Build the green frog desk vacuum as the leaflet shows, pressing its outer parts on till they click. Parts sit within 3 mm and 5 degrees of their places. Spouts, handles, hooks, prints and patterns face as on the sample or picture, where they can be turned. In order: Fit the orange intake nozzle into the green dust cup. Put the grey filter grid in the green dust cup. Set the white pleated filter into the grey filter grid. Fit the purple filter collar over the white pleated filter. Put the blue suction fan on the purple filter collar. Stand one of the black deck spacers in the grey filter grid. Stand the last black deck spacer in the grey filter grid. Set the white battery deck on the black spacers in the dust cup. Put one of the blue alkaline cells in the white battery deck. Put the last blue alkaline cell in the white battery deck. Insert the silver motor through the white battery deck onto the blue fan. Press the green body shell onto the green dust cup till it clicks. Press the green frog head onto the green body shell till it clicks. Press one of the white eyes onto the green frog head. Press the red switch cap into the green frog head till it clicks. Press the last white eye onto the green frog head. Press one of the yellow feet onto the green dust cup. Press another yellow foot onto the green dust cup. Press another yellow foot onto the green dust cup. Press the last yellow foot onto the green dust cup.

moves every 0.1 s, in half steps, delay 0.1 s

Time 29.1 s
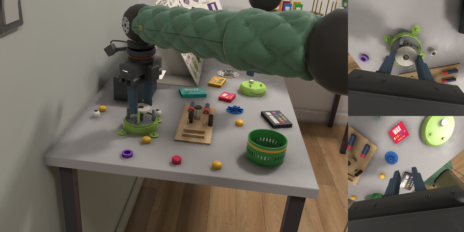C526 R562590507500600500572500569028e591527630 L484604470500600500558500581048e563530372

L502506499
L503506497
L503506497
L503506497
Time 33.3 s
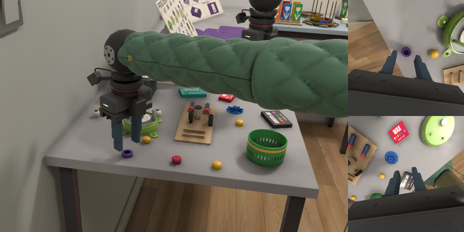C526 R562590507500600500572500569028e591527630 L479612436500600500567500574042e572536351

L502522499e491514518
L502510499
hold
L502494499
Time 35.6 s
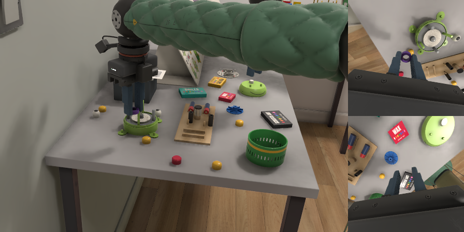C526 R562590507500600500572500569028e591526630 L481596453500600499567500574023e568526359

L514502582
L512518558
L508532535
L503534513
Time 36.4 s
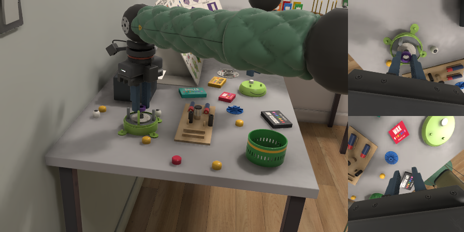C526 R562590507500600500572500569028e591526629 L484604470500600500567500574023e563530372

hold
hold
hold
L502500496
L502502496
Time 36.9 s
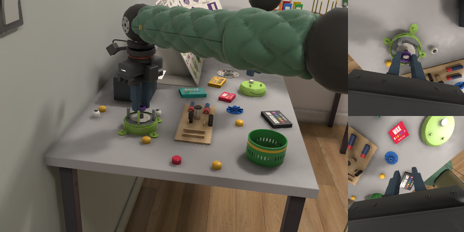C526 R562590507500600500572500569028e591526629 L484604470500600500567500574023e563530372

L503506497
L503506500
L503508500
L503508497
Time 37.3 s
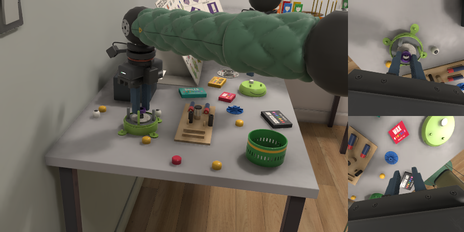C526 R562590507500600500572500569028e591526629 L484606470500600500567500574023e563532372

L503508497e496512514
L503508497e494508518
L502506499
L502506499
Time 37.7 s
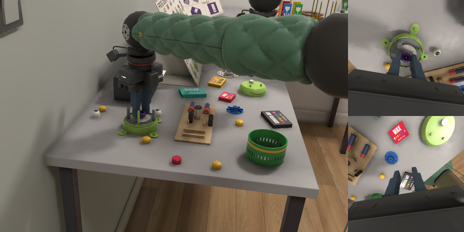C526 R562590507500600500572500569028e591525629 L484608470500600499567500574023e563531373

L503512497
L503514497
L503516497
L503514497
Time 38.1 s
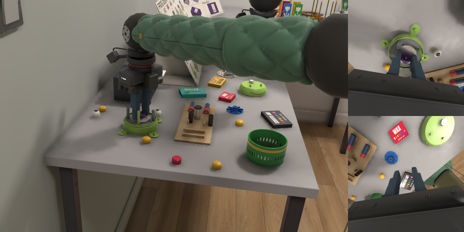C526 R562590507500600500572500569028e591526629 L484609470500600500567500574023e563532373

L503512497
hold
hold
R491508492500502500500 L503506497
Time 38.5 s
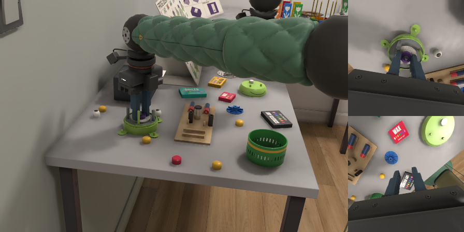C526 R562590507500600500572500569028e591526629 L484609470500600500567500574023e563533373

R479522484500504500500 L503500497500500500510
R468536477500508500500 L503500497500500500507
R462546474501510502500
R465550474501510502500
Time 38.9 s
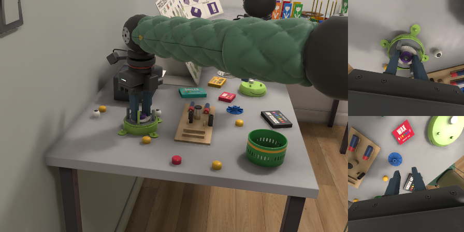C526 R558595505501600500574500567028e588528626 L484610470500600500567500574030e563533373

R470548480500510500500 L503494497
R484538487 L502476499
R495526494 L503456497
R502512499500502503500 L510442494
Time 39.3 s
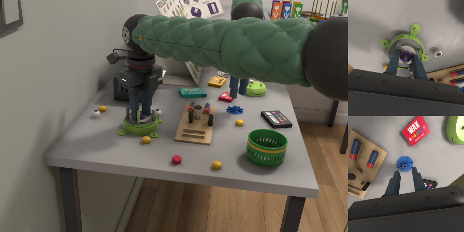C526 R551606501501600500578499562028e584534621 L484608470500600500567500574030e563532373

Re497506497 L521444485e502480493
R503496497 L543452467e512478464
L565464447
L579474436
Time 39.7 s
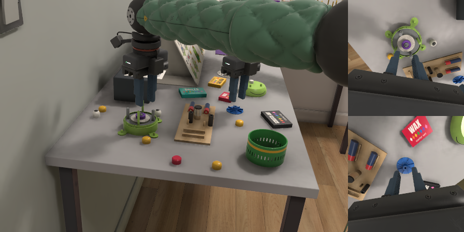C526 R551608501500600500579500561028e584535621 L488597467500600500567501574030e565526366

L585482430502500499497
L588486431e542496420
Re496502495 L586490435
L588490434499500498500
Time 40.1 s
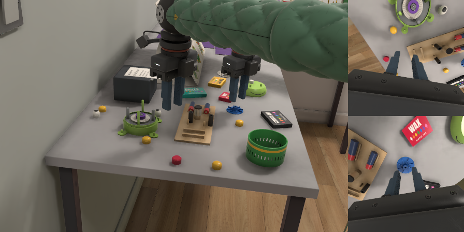C526 R551608501500600500579500561028e584535621 L506593453499600500567500574027e574523346

L587490432
L587494432
L585492433
L577492440
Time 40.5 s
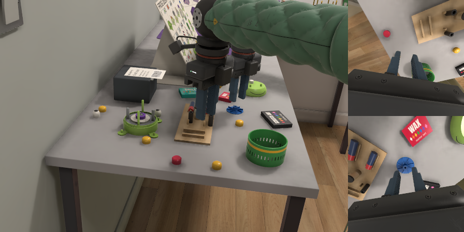C526 R551608501500600500579500561028e584534621 L524592438499600500567500574027e586522329

L567492449
L547494463
L532496476
L517498489
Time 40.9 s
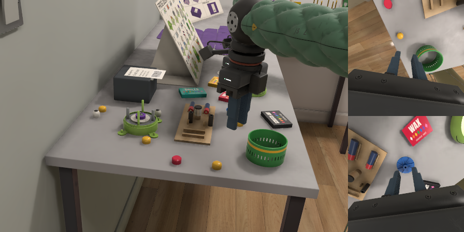C526 R551608500500600500579500561028e584534621 L538591427499600500567500574027e598522316

Le497498503
hold
hold
hold
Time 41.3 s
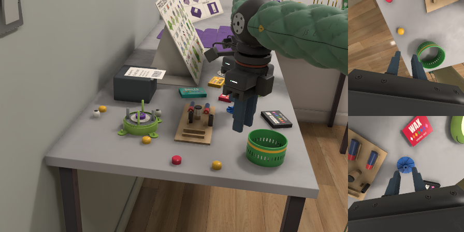C526 R551608500500600500579500561028e583534621 L540591425500600500567500574027e599521315

hold
R501496502 L501496502
L501496504
hold
R501498502
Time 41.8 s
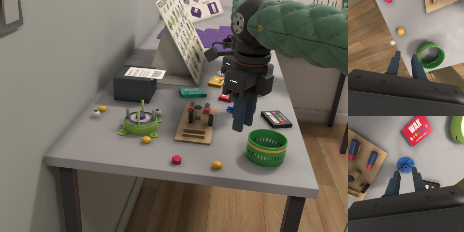C526 R551608501500600500579500561028e584534621 L540590426500600500567500574027e599521315

hold
L503498500
R503506500
R501520502
R500528503
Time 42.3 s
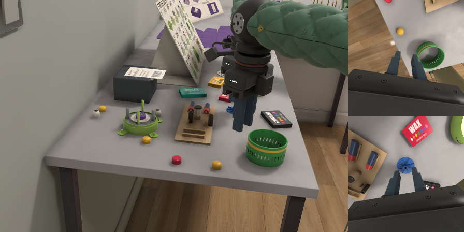C526 R551608501500600500579500561028e584534621 L540591426500600500567500574027e599522315

R500528500
R502520499
R503508500
hold
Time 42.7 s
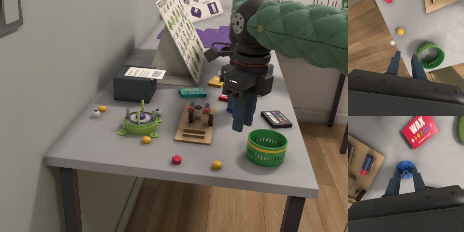C526 R551615501500600500579500561028e584538621 L540591426500600500567500574027e599522315

hold
R500498500500500500472
hold
hold
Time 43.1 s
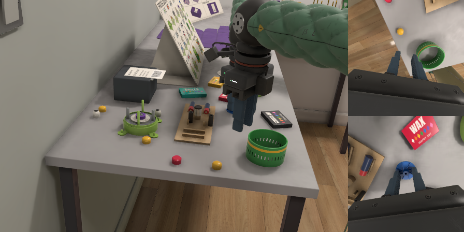C526 R551615501500600500579500561022e584538621 L540591426500600500567500574027e599522315

R503498500
hold
hold
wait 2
R500478500
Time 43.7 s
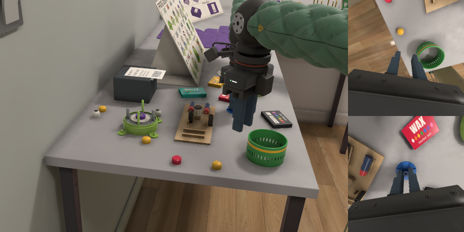C526 R551615501500600500579500561013e584538621 L540591426500600500567500574027e599522315

R492456496
R469440485
R443438473
R421448462
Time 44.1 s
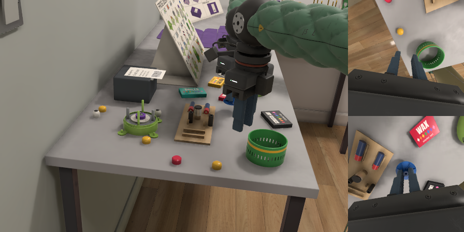C526 R546606499500600500579500561013e582535619 L540591426500600500567500574027e599522315

R407460455e453480435
R407472455
R402474455
R404482455
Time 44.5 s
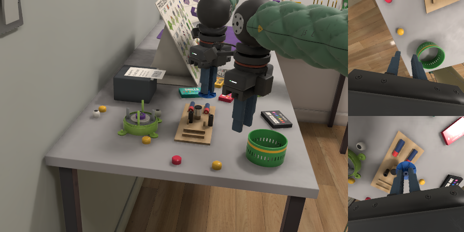C526 R525598489501600500579499561013e573530607 L540591426500600500567500574027e599522315

R404482455
R404482455
R403484456
R404490455
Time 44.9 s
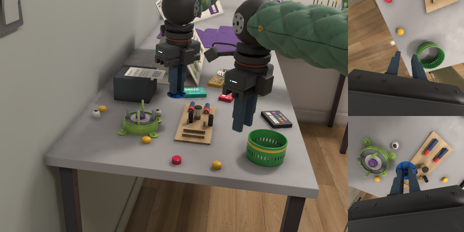C526 R503595479501600500579500561013e565529592 L540591426500600500567500574027e599522315

R411498460
R430512470e474514423
R452526480e482520442
R478532492e490526464
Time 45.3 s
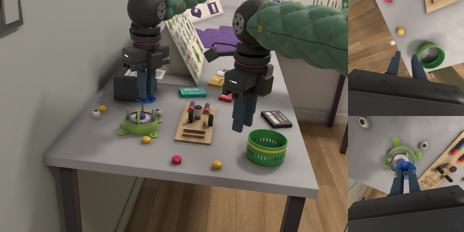C526 R486596471501600500579499561013e559529576 L540591425500600500567500574027e599521315

R494532500e495524478
R503516503e496518483
Re496520483
hold
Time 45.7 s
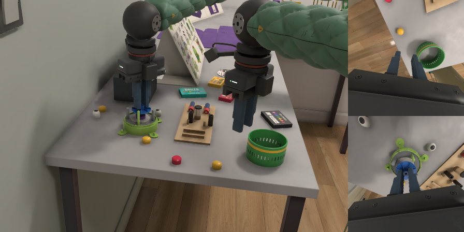C526 R484602470500600500579500561013e558532573 L540590426500600500567500574027e599522315

hold
hold
R501496502
hold
R501496504
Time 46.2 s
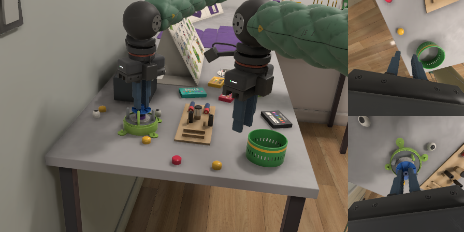C526 R484602470500600500579500561013e558533573 L540591425500600500567500574027e599521315

hold
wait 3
R501498502
R500500503
R500500503
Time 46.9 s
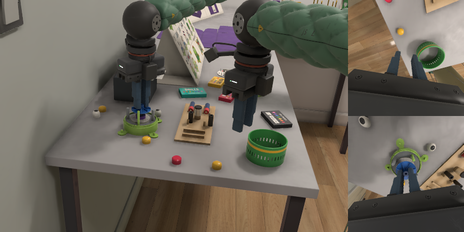C526 R484602470500600500579500561013e558533573 L540591426500600500567500574027e599521315

R501502502
R503504500
R501506502
R501506502
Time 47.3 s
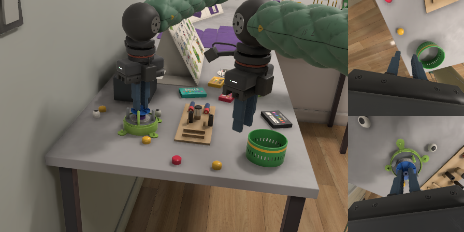C526 R483603470500600500579500561013e558533572 L540591426500600500567500574027e599521315

R503506503
R503506503
hold
R503500500
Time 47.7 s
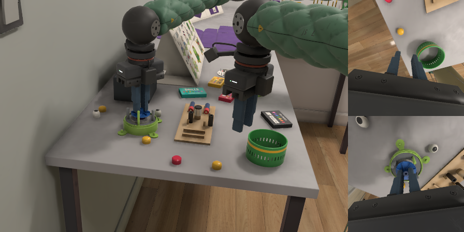C526 R483605470500600500579500561013e558534573 L540591426500600500567500574027e599521315

hold
hold
hold
R501496502500500500510
R501496502500500500506
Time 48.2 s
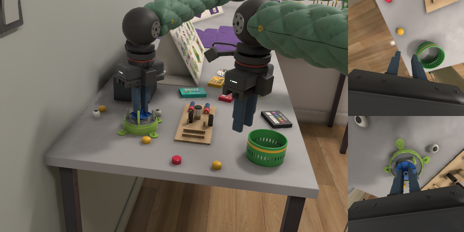C526 R484605470500600500579500561013e558534572 L540591426500600500567500574027e599521315

hold
hold
R503486503
R503468503500502500500
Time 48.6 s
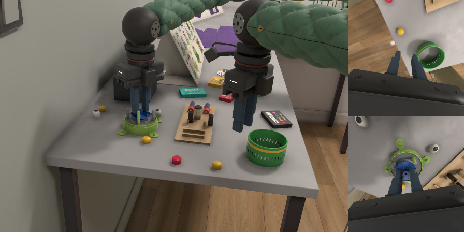C526 R483605470500600500579500561019e558534572 L540591426500600500567500574027e599521315

R511458504500510500500
R526458506500524500500
R537466510500534500508
R547476512500538500500
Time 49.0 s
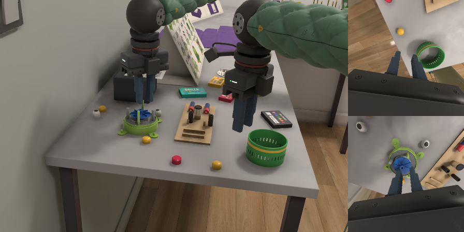C526 R487597471500600500586500551019e558531575 L540591426500600500567500574027e599521315

R554488512499538498500
R556494513499538498500
R554496512500538500500
R556498513500538500500
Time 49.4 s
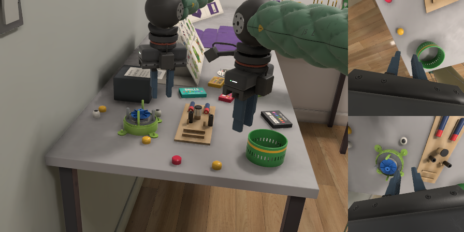C526 R499595473500600500598500521027e561530584 L540591426500600500567500574027e599521315

R556502513499538498500
R553504513499538498500
R552508511500538500500
R550516513500538500500
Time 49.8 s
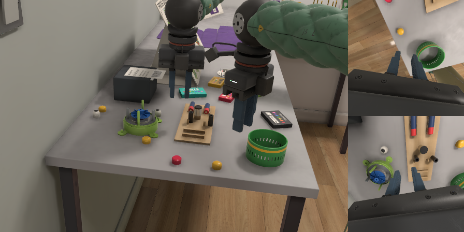C526 R510596475500600500600500496027e564531589 L540591426500600500567500574027e599521315

R540522510500532500500e505514509
R525526505500524500500
R511522504500516500500
R505512503
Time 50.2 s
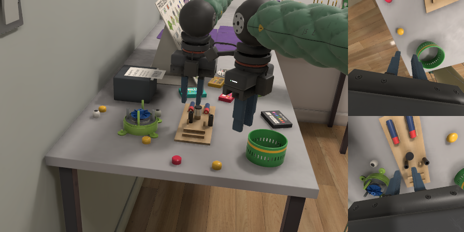C526 R516602477500600500597500474027e566533593 L540591426500600500567500574027e599521315

hold
hold
hold
R501512502 Le494514508
R501526502
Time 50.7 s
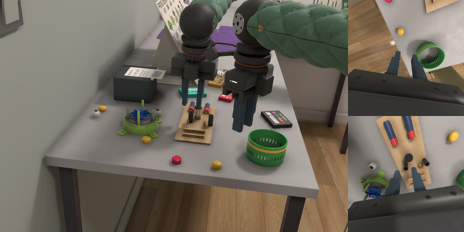C526 R517603477500600500596500472027e566535593 L540591426500600500567500574027e599521315

R501528502
R501520502
R504514502
hold
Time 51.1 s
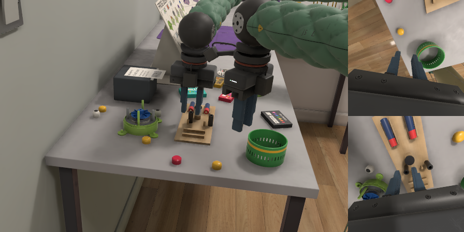C526 R516609477500600500596500472027e566538593 L540591426500600500567500574027e599522315

hold
R501496502499500498473
R501498502
R501498502500500500500
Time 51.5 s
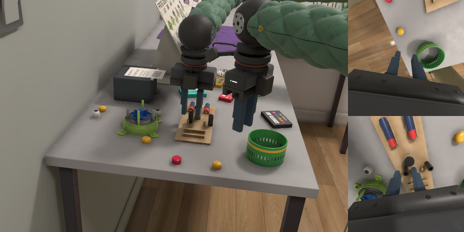C526 R517609477501600500596499472027e566538593 L540591426500600500567500574027e599522315

hold
hold
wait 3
R503480503
R500460503
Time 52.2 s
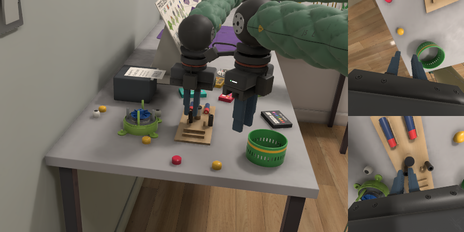C526 R517609477500600500596500472012e566538593 L540591426500600500567500574027e599522315

R481444503
R459438504
R434442503
R417448504
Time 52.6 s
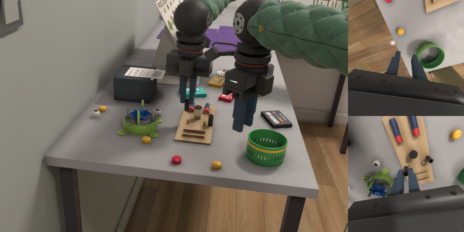C526 R512599477500600500596499472012e565534592 L540591426500600500567500574027e599522315

R410456505e481480456
R413466506
R427482504
R444498505
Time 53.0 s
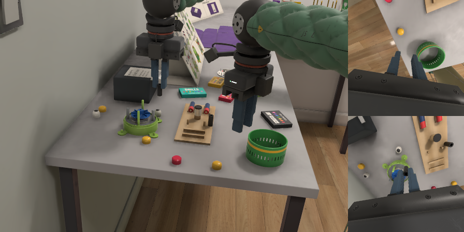C526 R491590478501600500596499472012e561528583 L540591426500600500567500574027e599522315

R467514504
R487522503
R498516501
hold
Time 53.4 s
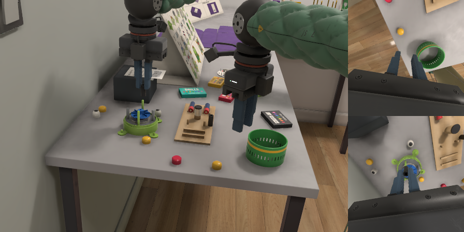C526 R484593478501600500596499472012e560530580 L540591426500600500567500574027e599522315

hold
hold
hold
R503498503
R503502503
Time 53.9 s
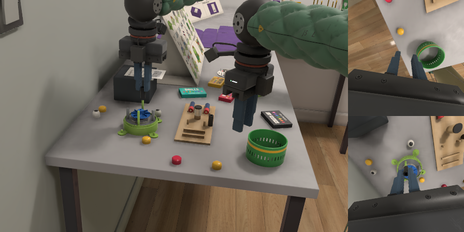C526 R484593478500600500596500472012e560530580 L540591426500600500567500574027e599522315

R503504503
R501506502
R501506502
R503508503
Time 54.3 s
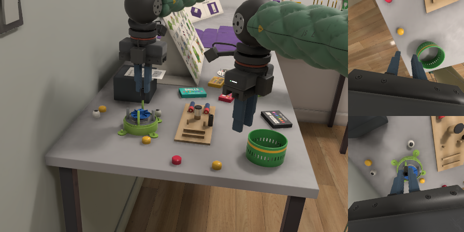C526 R484595478500600500596500472012e560531580 L540591426500600500567500574027e599522315

R503508503
R503508503
R501508502
R501508502
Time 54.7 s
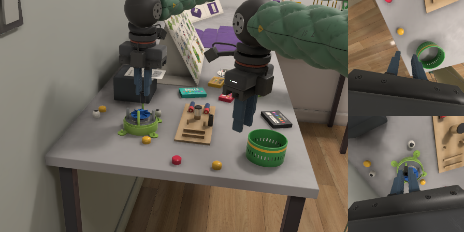C526 R484597478500600500596500472012e560532580 L540591426500600500567500574027e599522315

R503506500
R504506502
R503506503
R501506502
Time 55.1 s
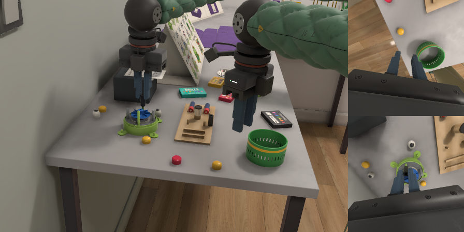C526 R484599478500600500596500472012e560533580 L540591426500600500567500574027e599522315

R501506502
R503508500
R503508500
R501506502
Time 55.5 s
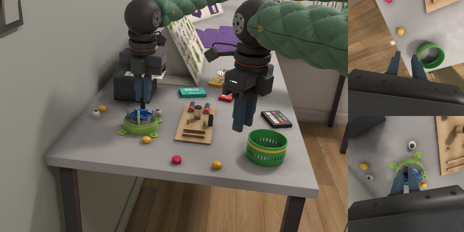C526 R484602478500600500596500472012e560534580 L540591426500600500567500574027e599522315

R503506503
R503508503
R501508502
R503506500
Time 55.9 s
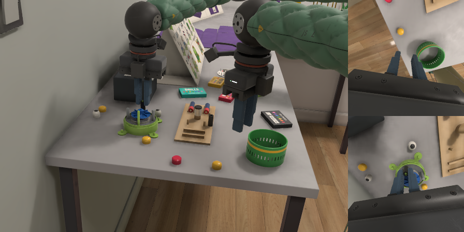C526 R484604478500600500596500472012e560536580 L540591426500600500567500574027e599522315

R503504500
hold
R503498503
hold
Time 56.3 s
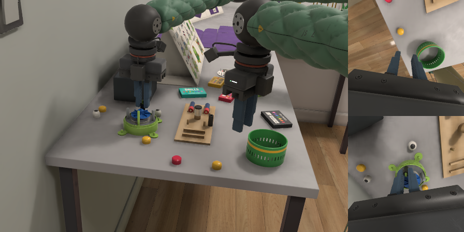C526 R484605478500600500596500472012e560536580 L540591426500600500567500574027e599522315

hold
hold
hold
R503500500
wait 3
R503500503500500500510
R503500503500500500507 L501498504
